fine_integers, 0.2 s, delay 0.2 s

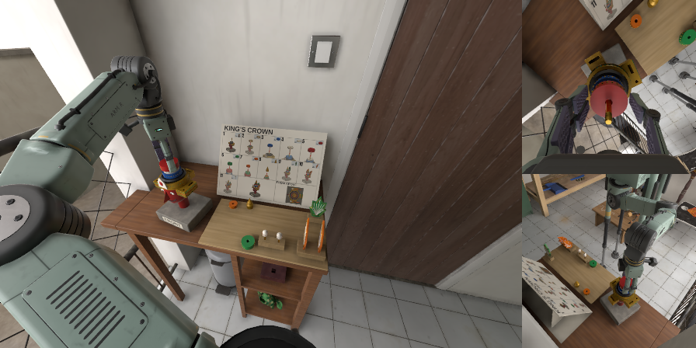R 697 336 244, 0 0 -100, -75 -66 0, 65. Camera 242 7 567, 79 7 -61, 8 -100 0
69709,33596,24442,-28583,12980,7,6465

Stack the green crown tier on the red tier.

69942,33253,27127,-28582,12983,6,6466
